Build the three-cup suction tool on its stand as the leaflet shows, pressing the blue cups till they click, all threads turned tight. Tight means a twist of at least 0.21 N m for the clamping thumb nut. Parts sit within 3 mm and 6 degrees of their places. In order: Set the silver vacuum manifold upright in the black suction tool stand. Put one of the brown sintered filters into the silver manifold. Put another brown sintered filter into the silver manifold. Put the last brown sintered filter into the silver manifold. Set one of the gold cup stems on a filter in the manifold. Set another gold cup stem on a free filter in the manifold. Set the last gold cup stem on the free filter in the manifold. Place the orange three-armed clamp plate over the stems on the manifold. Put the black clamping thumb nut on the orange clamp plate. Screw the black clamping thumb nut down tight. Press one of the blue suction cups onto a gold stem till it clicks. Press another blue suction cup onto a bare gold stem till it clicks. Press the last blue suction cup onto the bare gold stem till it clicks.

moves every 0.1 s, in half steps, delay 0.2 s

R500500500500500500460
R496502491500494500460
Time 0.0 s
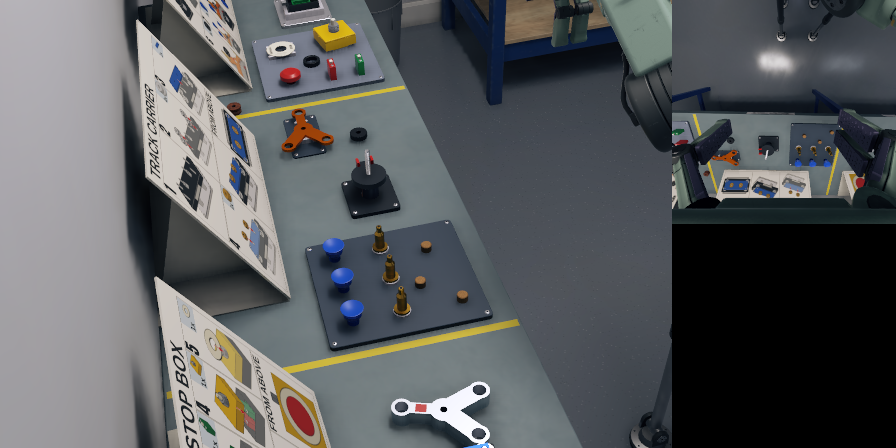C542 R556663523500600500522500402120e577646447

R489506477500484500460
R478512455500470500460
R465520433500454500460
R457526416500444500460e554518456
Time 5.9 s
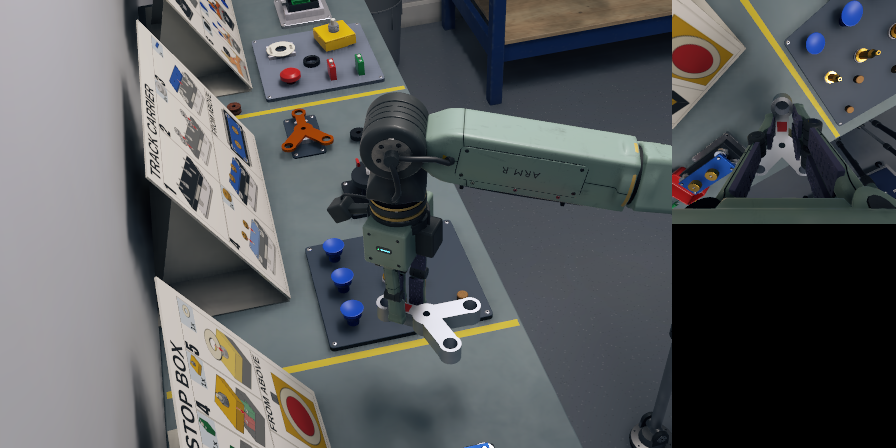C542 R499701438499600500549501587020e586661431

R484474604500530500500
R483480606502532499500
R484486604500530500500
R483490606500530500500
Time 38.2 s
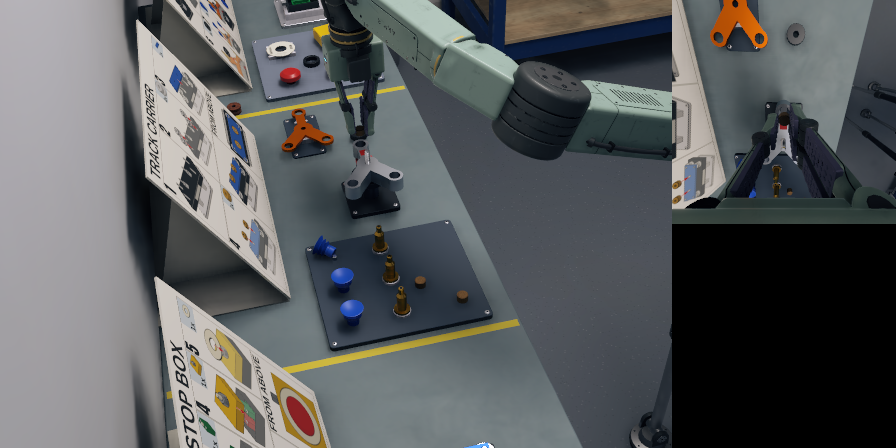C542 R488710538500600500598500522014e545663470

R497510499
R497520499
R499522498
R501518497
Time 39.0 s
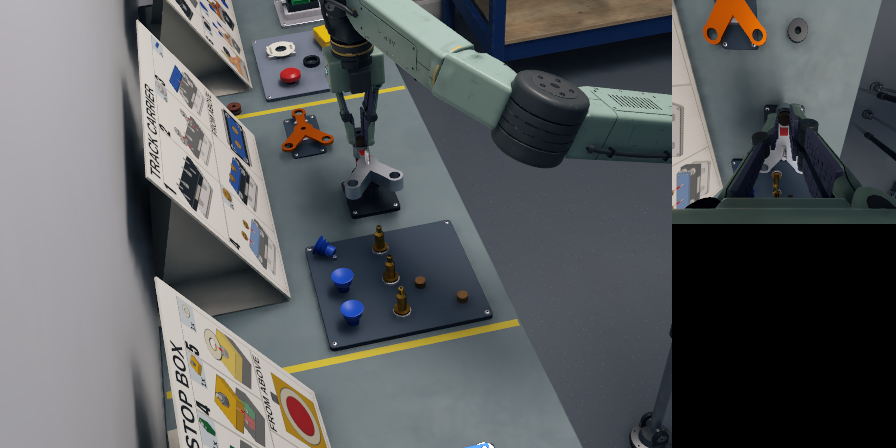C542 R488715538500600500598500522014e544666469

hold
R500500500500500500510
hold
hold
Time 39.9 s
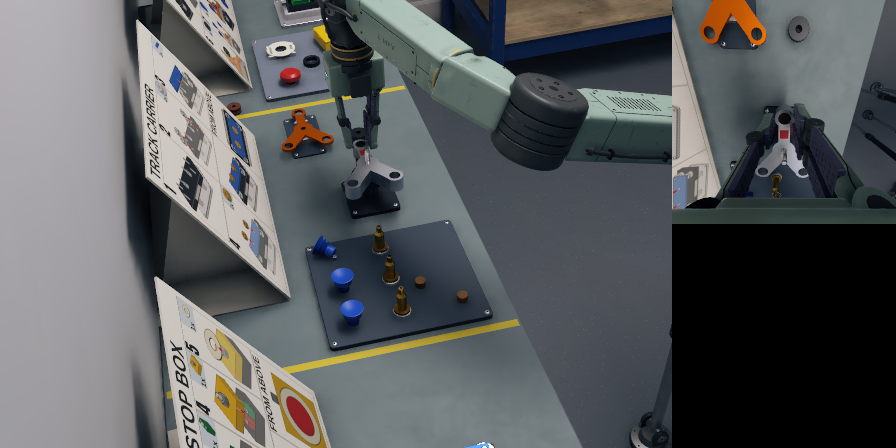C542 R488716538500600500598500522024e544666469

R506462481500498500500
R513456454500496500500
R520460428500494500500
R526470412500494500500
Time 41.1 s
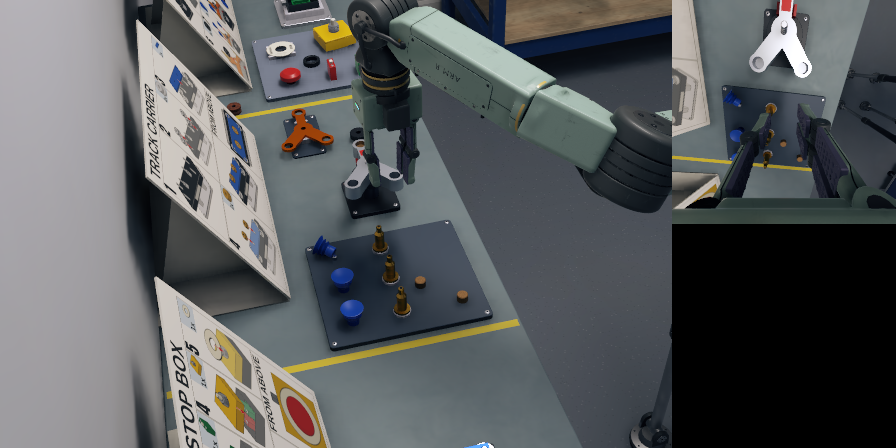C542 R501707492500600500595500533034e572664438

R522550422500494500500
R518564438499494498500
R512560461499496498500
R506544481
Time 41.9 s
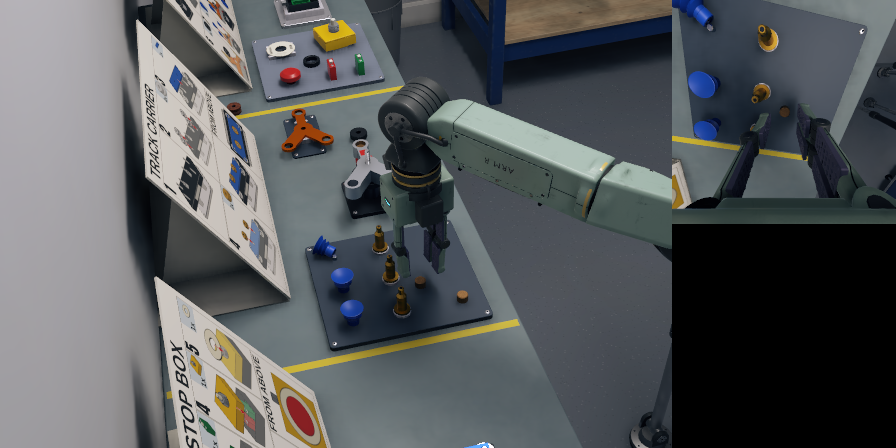C542 R507724472500600500592500538034e584674426

R499514503500500500491
R501526502
R501530502
R500524500
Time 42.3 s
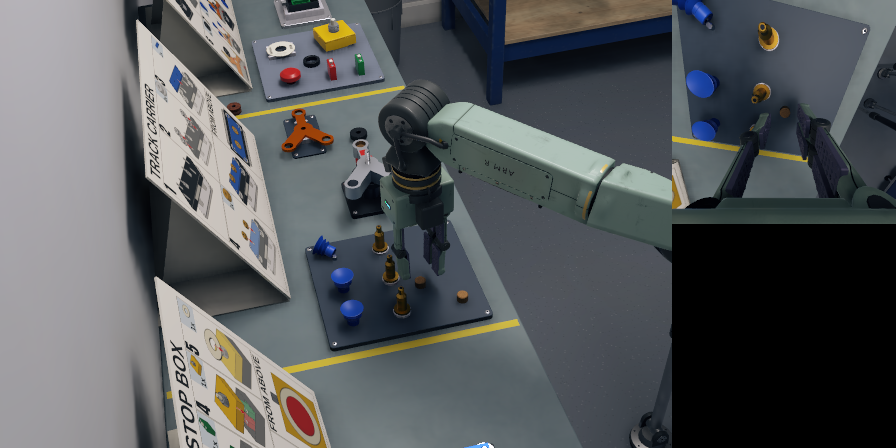C542 R507726472500600500592500538031e584675426

R500514500
hold
hold
R500500500500500500475
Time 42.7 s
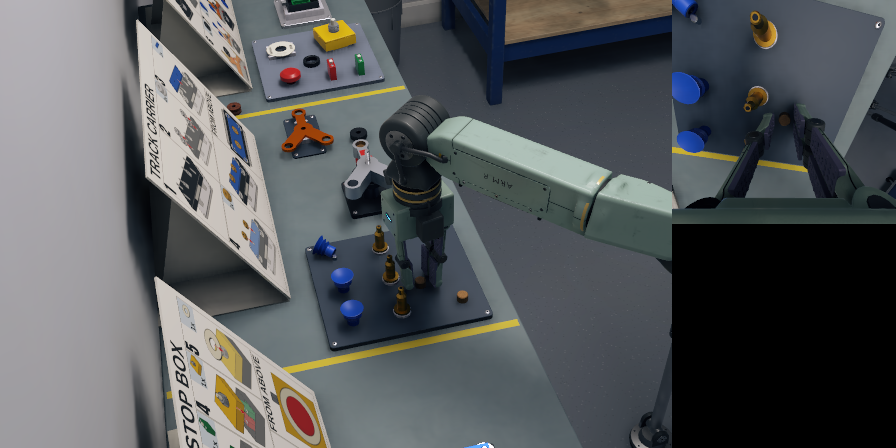C542 R507731472500600500592500538025e584677425

hold
hold
hold
hold
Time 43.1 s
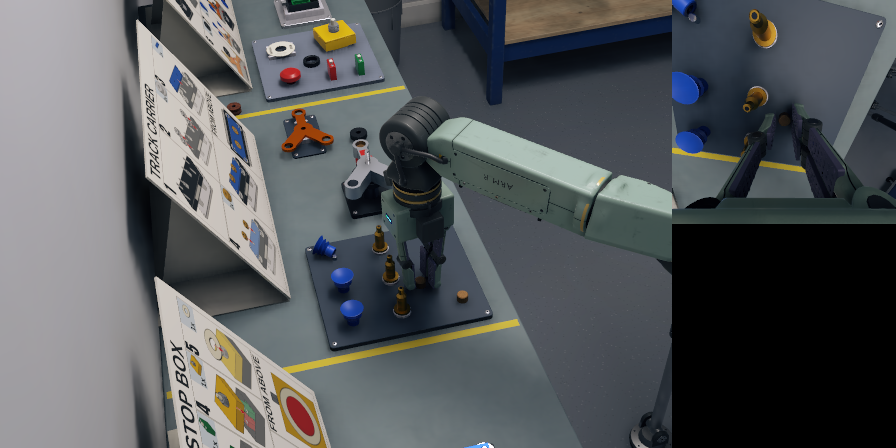C542 R507731472500600500592500538015e584677425

hold
hold
hold
hold
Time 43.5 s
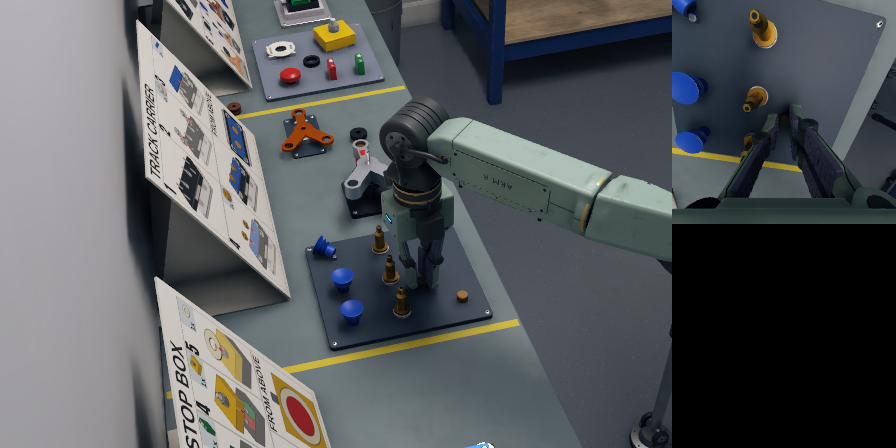C542 R507731472500600500592500538013e584677425

hold
R501482502
R497460504
R492434515
R484418530
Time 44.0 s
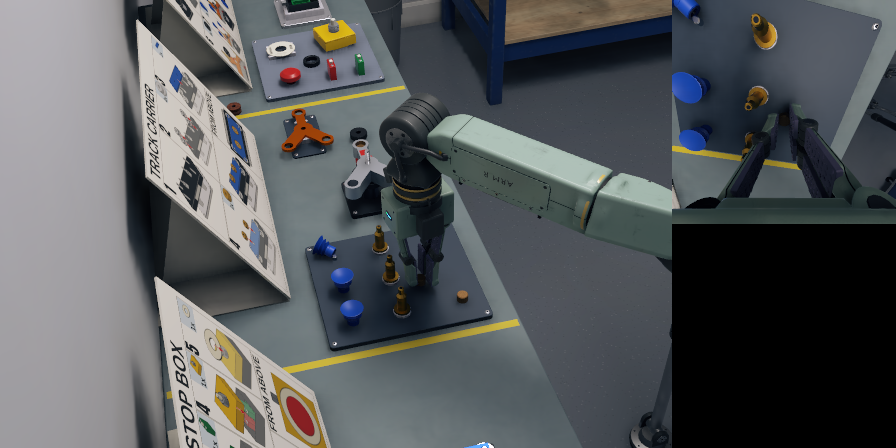C542 R507727472500600500592500538013e584675426

R475420548
R465430564
R456444579
R453460585
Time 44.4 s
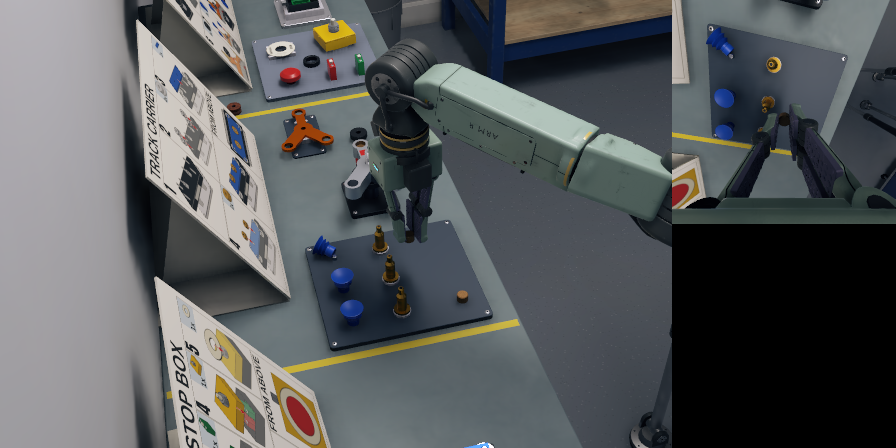C542 R501710482500600500592500538013e576666434

R450474589
R449488592
R452508588
R456522579
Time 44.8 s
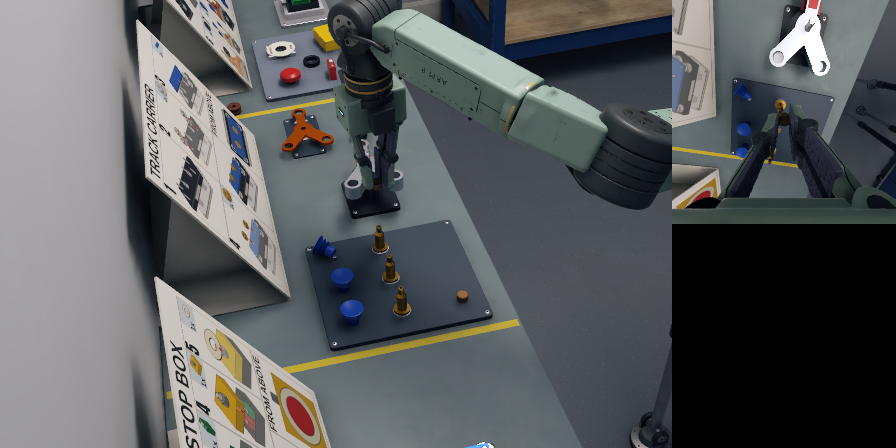C542 R491704501501600500592499538013e561662448

R470532553
R485532523
R496520506
R500508500
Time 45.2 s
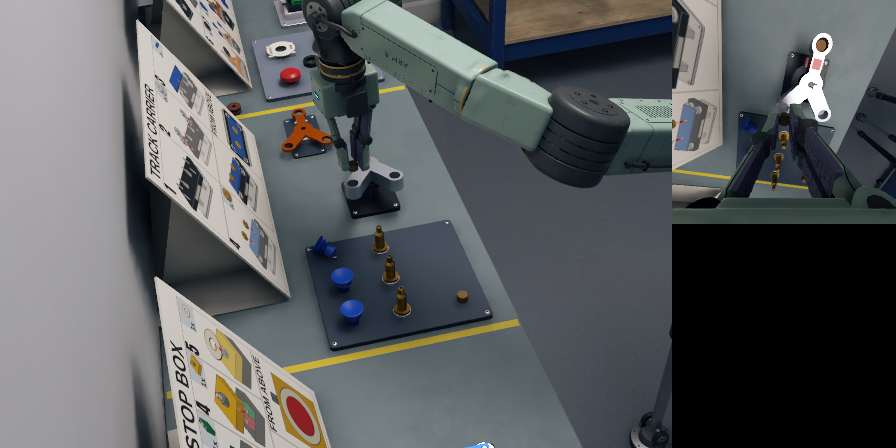C542 R484709513500600500592500538013e552664456

hold
hold
R500510500
R500520500
R500522500
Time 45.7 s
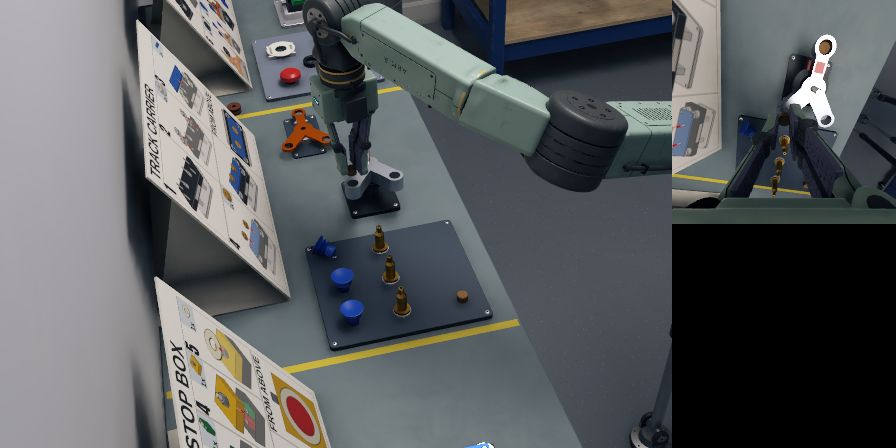C542 R484710513500600500592500538013e552665456

R500518500
R500516500
R500514500
R500508500
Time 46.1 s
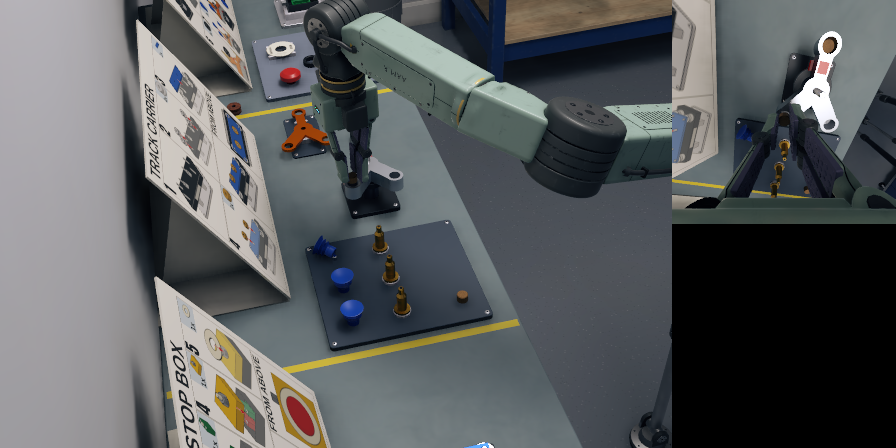C542 R484715513500600500592500538013e552667455

hold
hold
R500500500500500500510
hold
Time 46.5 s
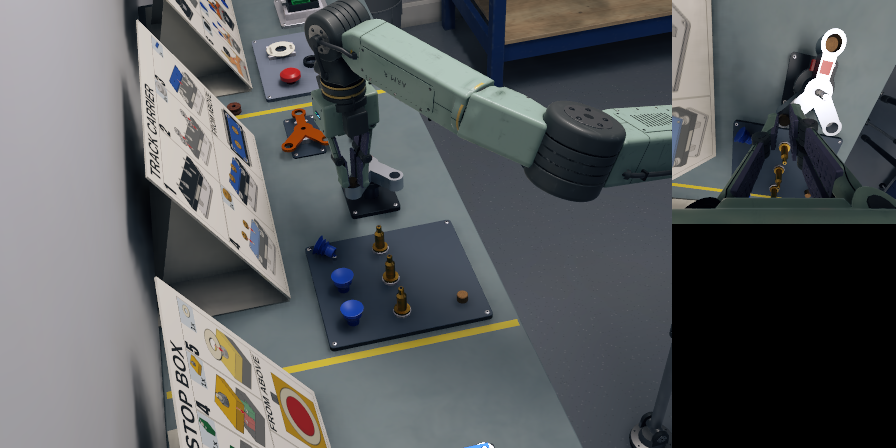C542 R484716513500600500592500538013e552667455

hold
hold
R502494499500500500511
R503480496
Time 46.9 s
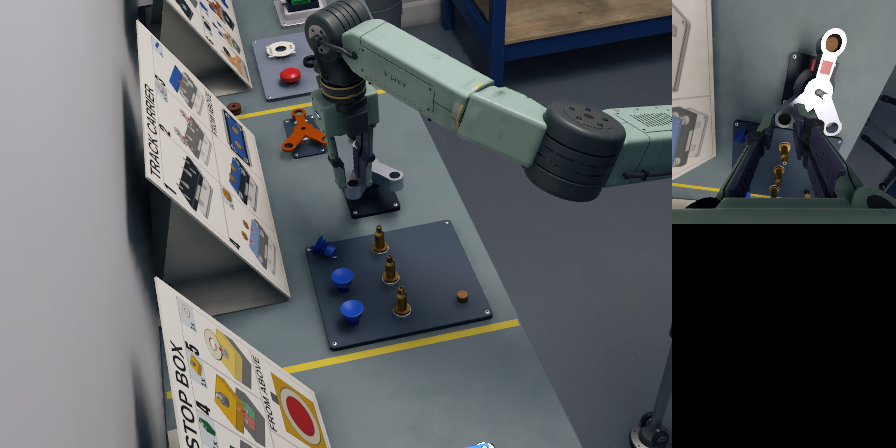C542 R484716513500600500592500538024e552667455

R510474484
R525476465
R540486445
R552494430
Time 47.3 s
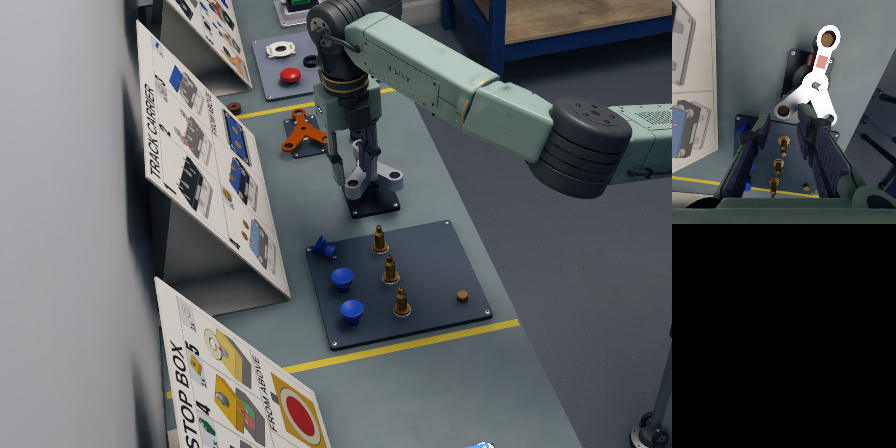C542 R487712510500600500592500538035e555665452

R558504423
R561510419
R559514420499500498500
R561518419
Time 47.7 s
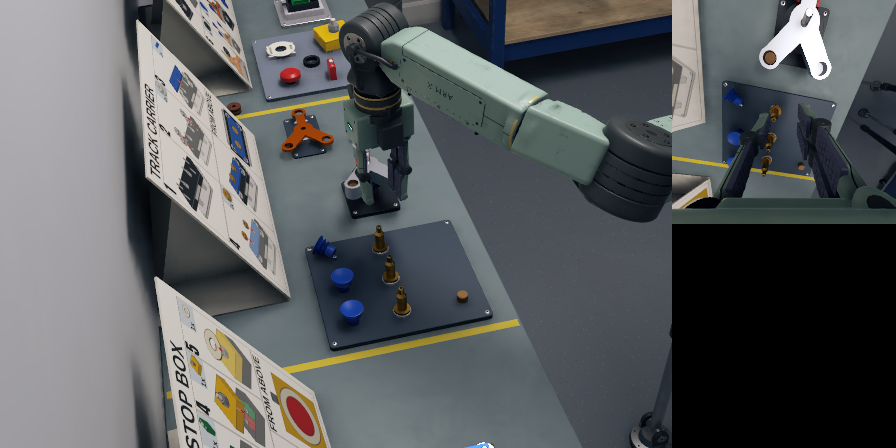C542 R499712494499600500592501538035e569665438

R559522420
R557524421
R554528424
R552532430
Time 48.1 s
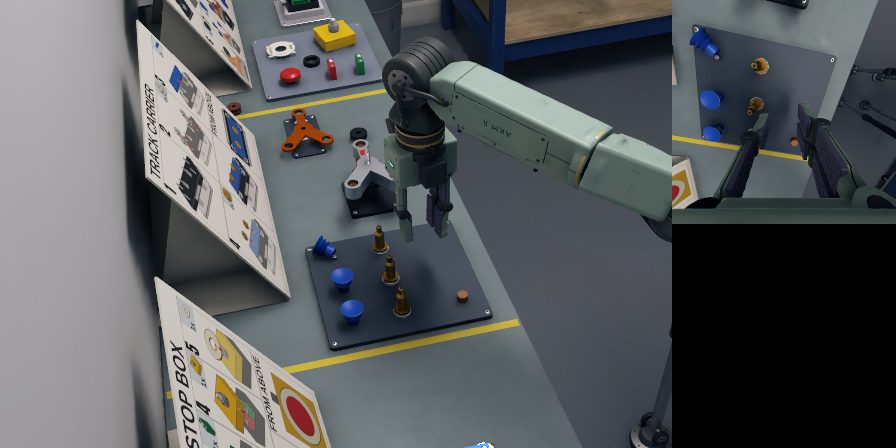C542 R512716476499600500592501538035e586669427

R542534444
R525530465
R512522483
hold
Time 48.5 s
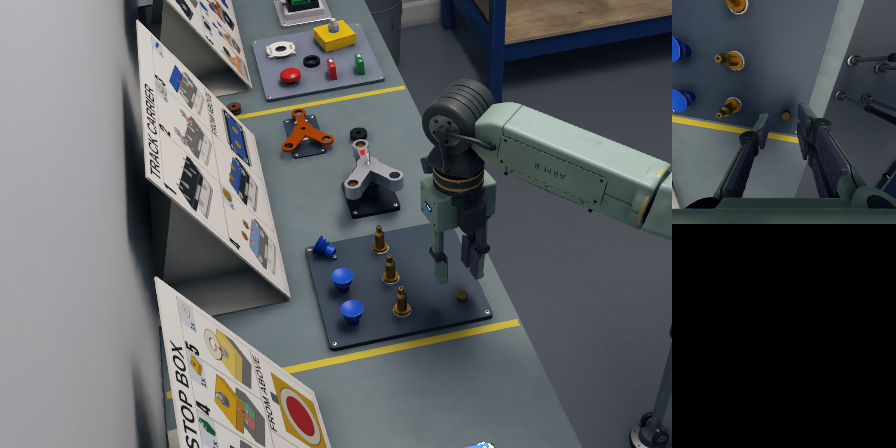C542 R521723464500600500592500538035e599675421

R502502499
hold
hold
R500514500500500500490
R500526500
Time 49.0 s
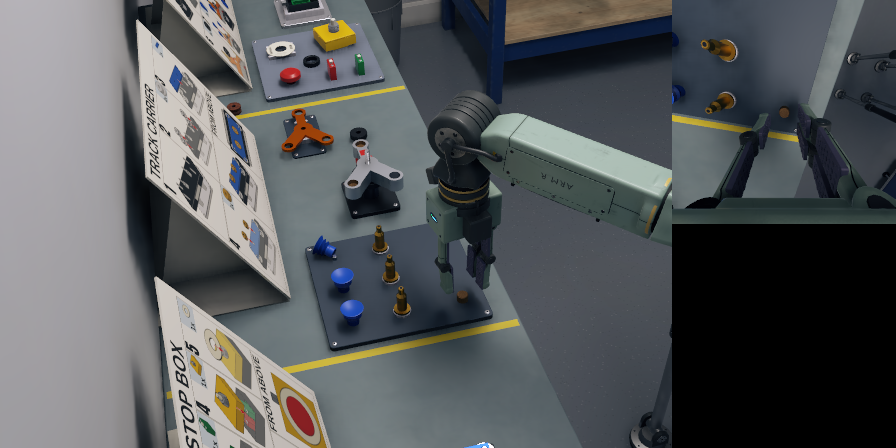C542 R521724464500600500592500538035e600675421

R500528500
R501524502
R501516502
hold
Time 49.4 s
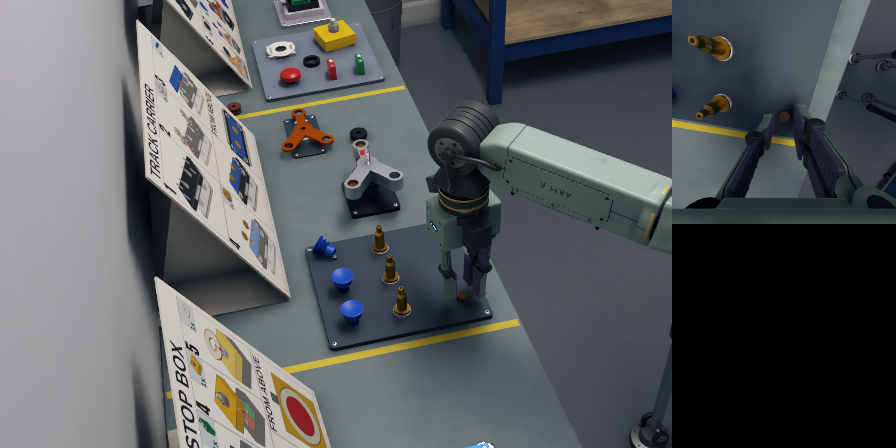C542 R521729464500600500592500538025e600678420

hold
R500498500500500500476
hold
hold
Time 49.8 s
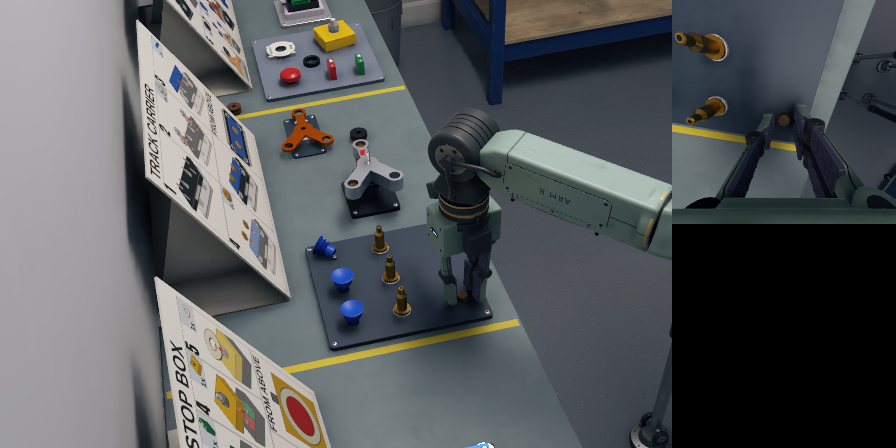C542 R521731464500600500592500538025e600678420

hold
hold
hold
hold
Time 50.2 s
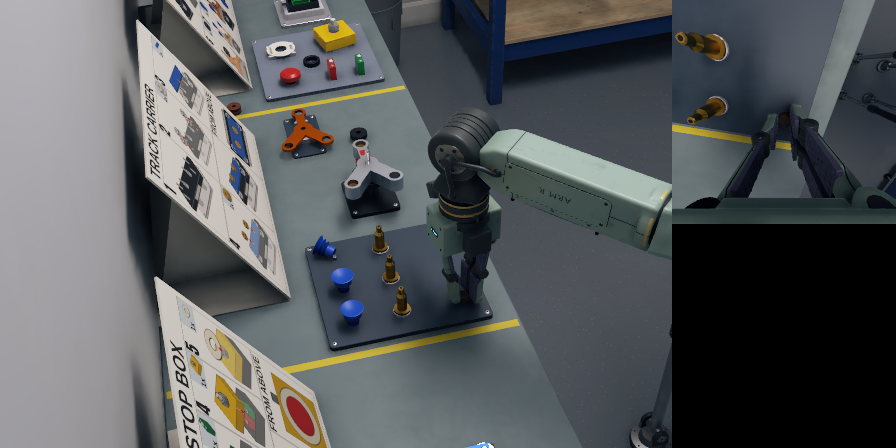C542 R521730464500600500592500538014e600678420

hold
R498490501
R496478506
R492466520
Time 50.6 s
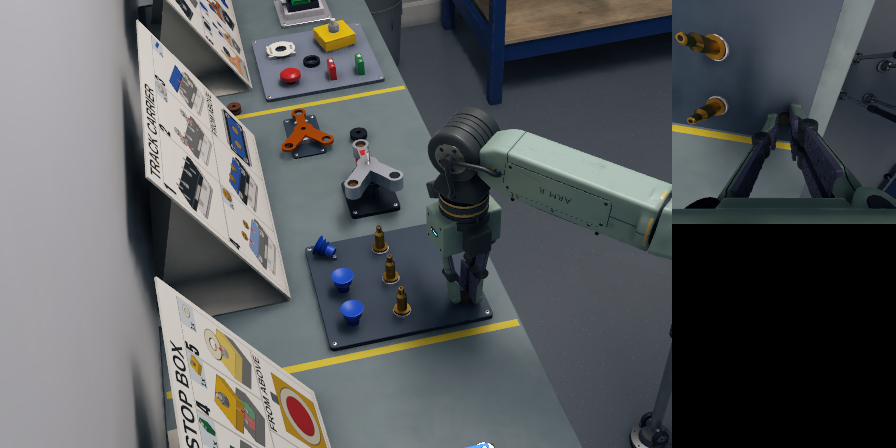C542 R521730464500600500592500538013e600678420

R487458533
R479452553
R472452570
R468456580
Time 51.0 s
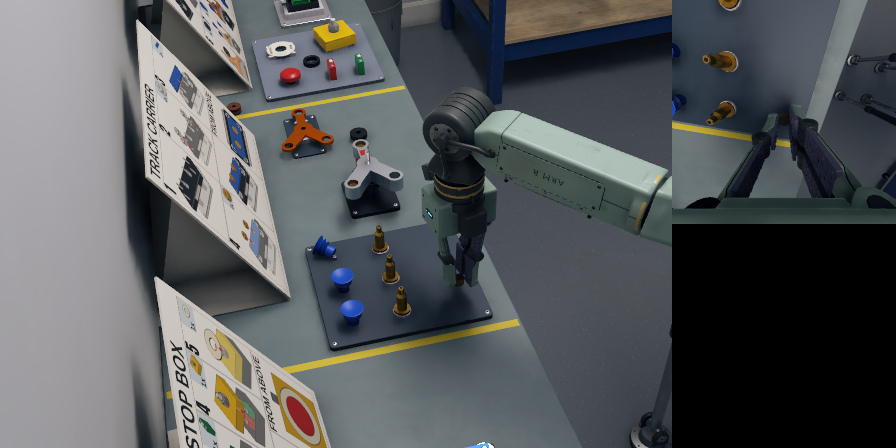C542 R519722469500600500592500538013e594672423

R468460585
R466466586
R466472586
R465476588
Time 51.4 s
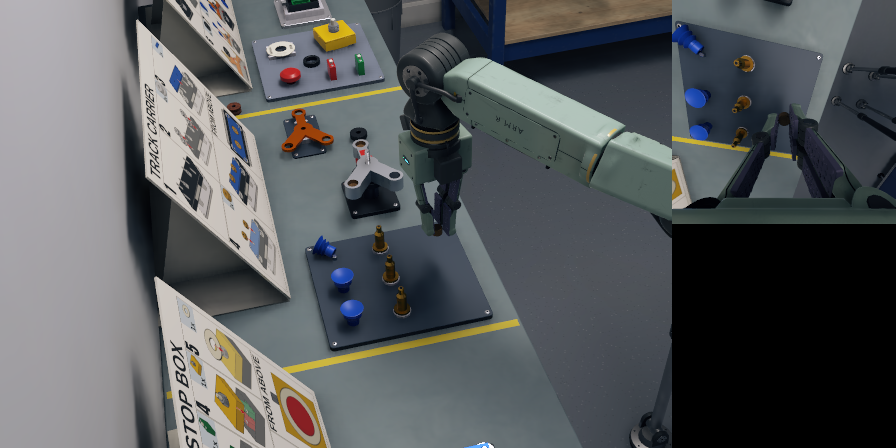C542 R512713487500600500592500538013e580665432

R466480590e427502551
R467488587e429512550
R469498578
R477508553
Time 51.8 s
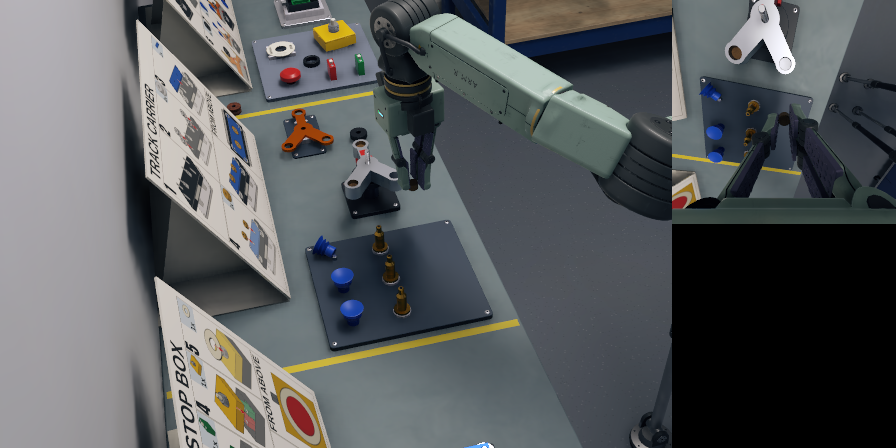C542 R505708506500600500592500538013e564664444

R486514531
R494512514
hold
hold
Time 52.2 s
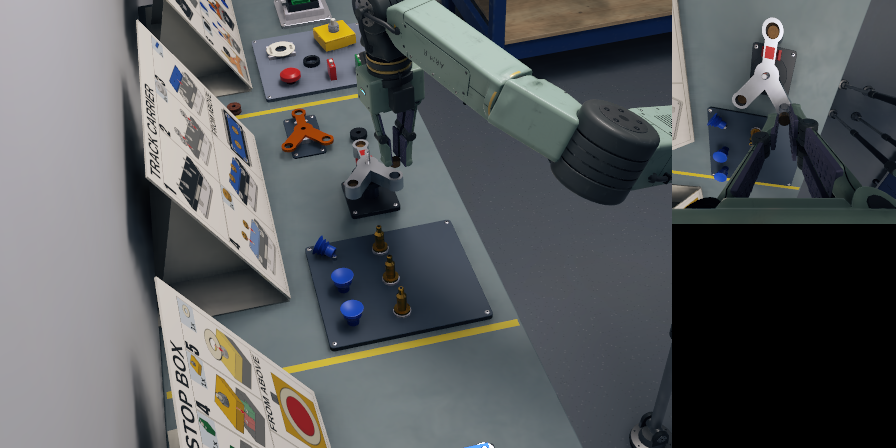C542 R500710516500600500592500538013e558664449

hold
R500510500
R502520499
R502520499
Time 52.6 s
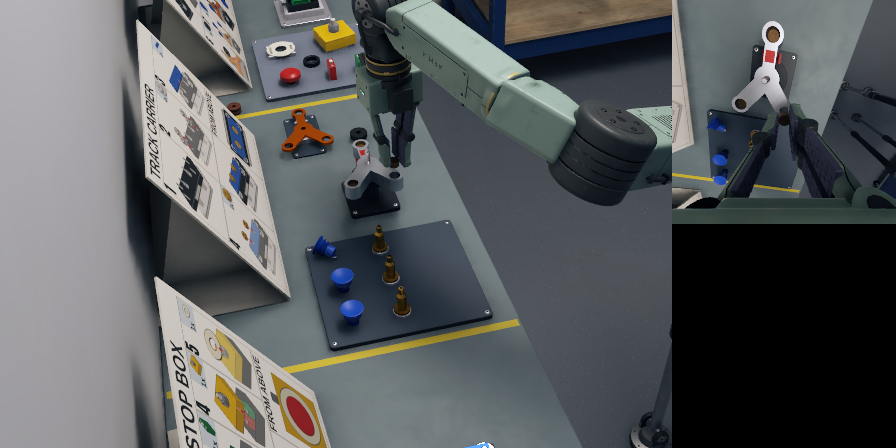C542 R500710517500600500592500538013e558665449

R499516498
R499516498
R500516500
hold
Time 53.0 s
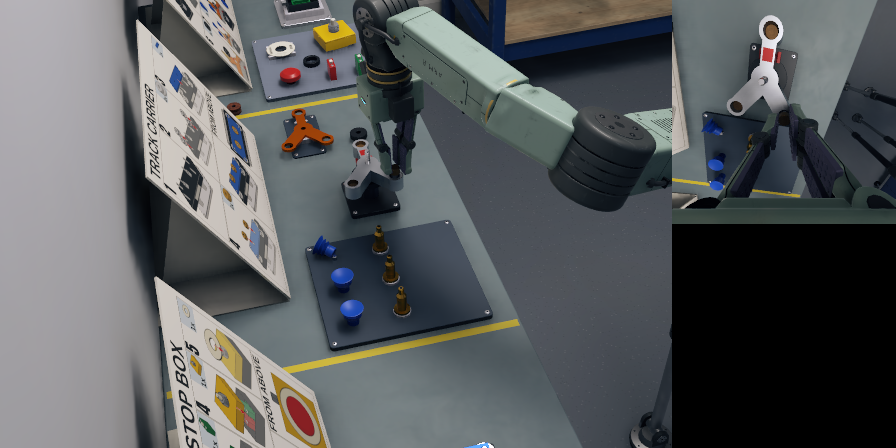C542 R500714516500600500592500538013e558666448

hold
hold
R500500500500500500510
hold
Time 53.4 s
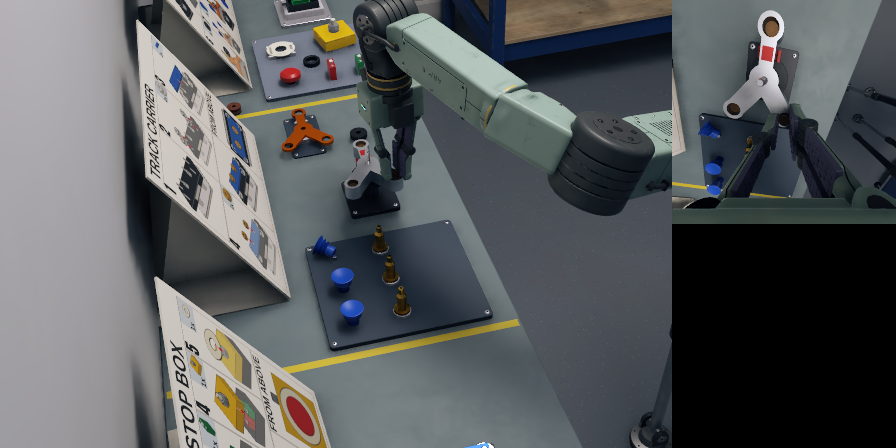C542 R501716516500600500592500538013e558667448

hold
hold
R500494500500500500511
R499484498
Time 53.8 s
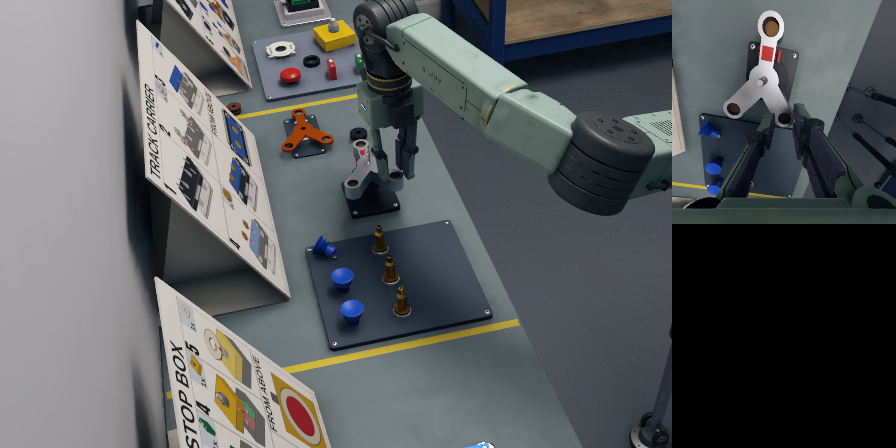C542 R500716516500600500592500538024e558667448

R496472487
R491466469
R484470445
R478482424
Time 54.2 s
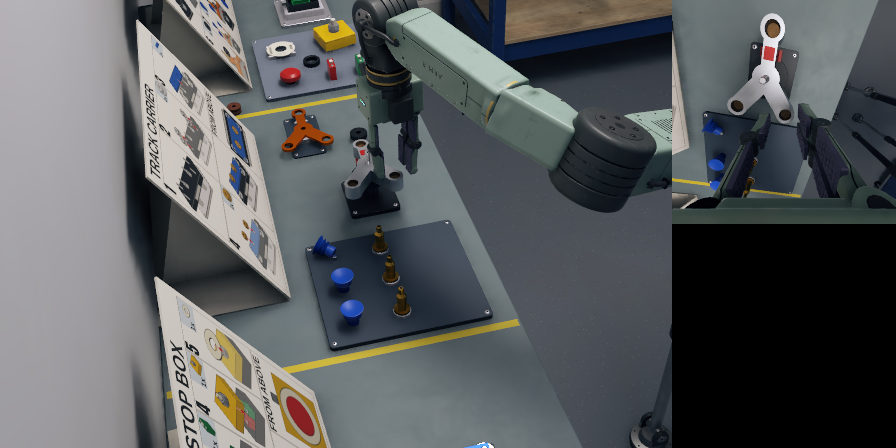C542 R500711513500600500592500538035e559665447

R477502416
R477520420
R482530440
R490532465
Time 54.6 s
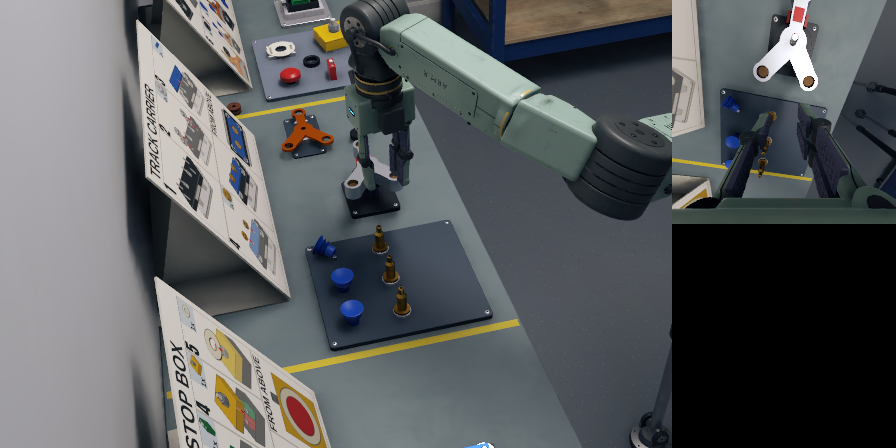C542 R495710499500600500592500538035e564668442

R497524486
hold
hold
hold
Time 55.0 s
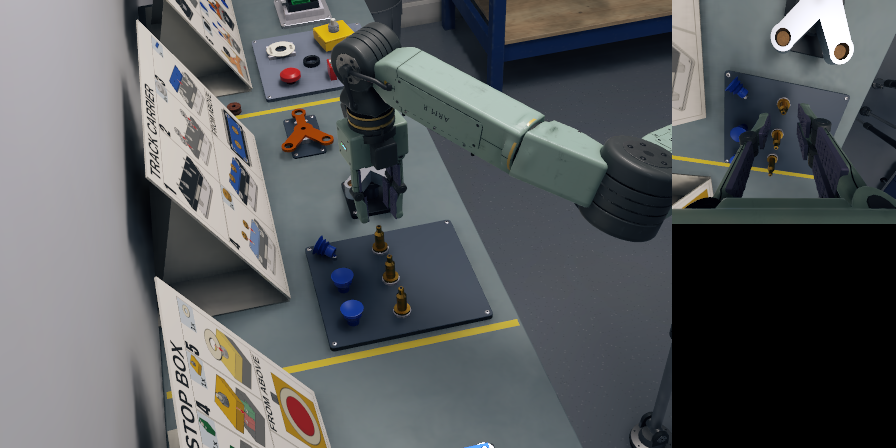C542 R494715492500600500592500538035e565670439

R498516501500500500488
R498532501
R498540501
R500542500
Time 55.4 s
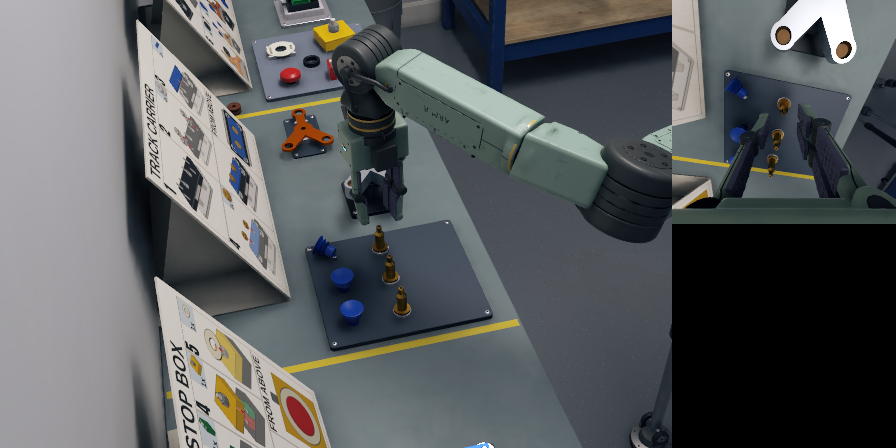C542 R493717492500600500592500538033e565672439

R500538500
R500532500
R500516500
hold
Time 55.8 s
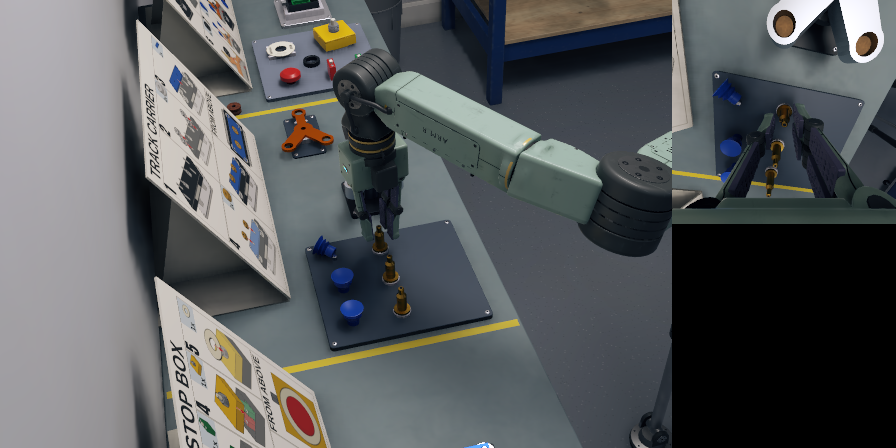C542 R493726492500600500592500538023e565676438

hold
R500500500500498500478
hold
hold
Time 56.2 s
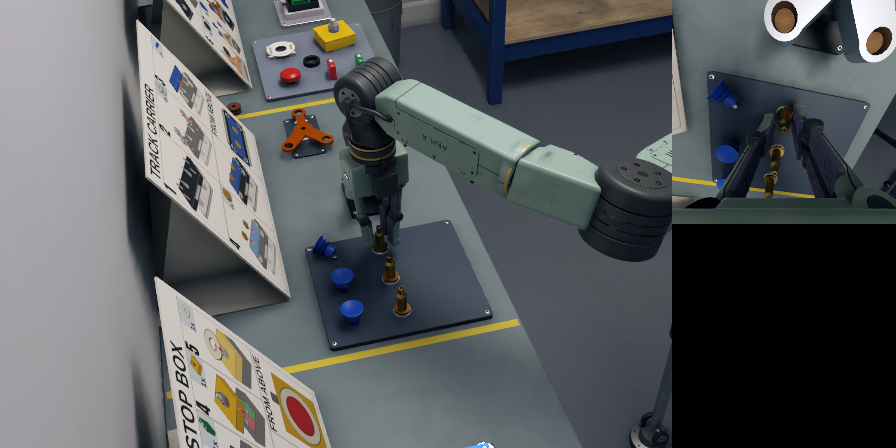C542 R493727492500600500592500539021e565676438

hold
hold
hold
hold
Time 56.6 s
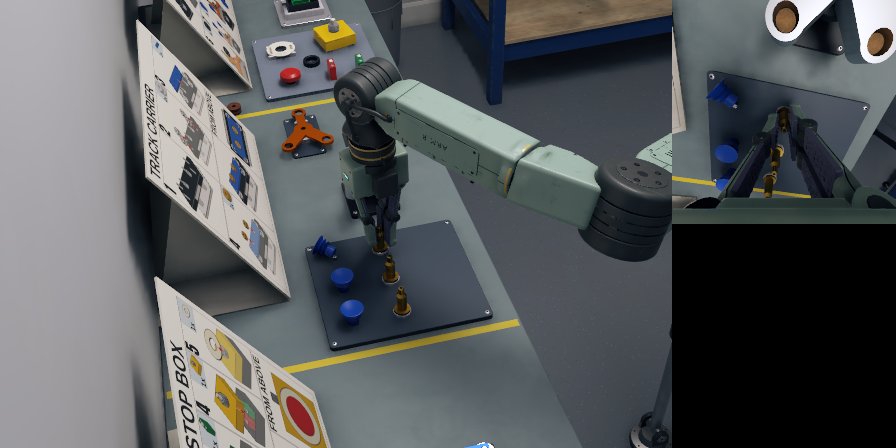C542 R493727492500600500592500539012e565676438

hold
R501484502
R500468504
R498448514
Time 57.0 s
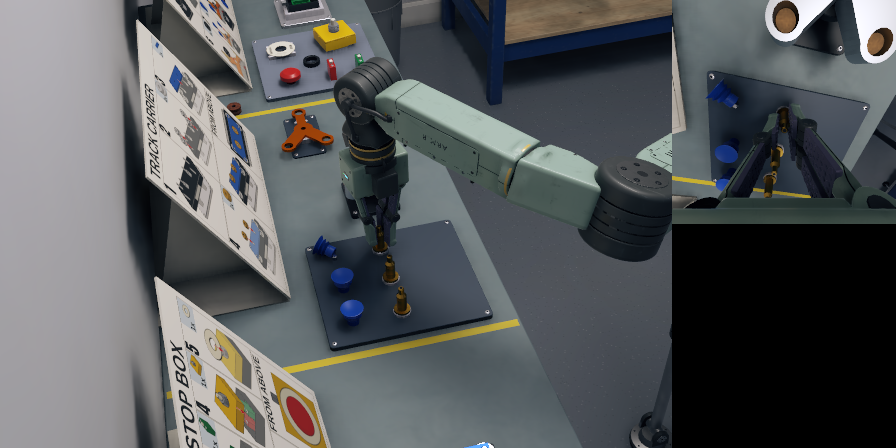C542 R493726492500600500592500539011e565675438

R496436529
R493428550
R491428569
R491442582
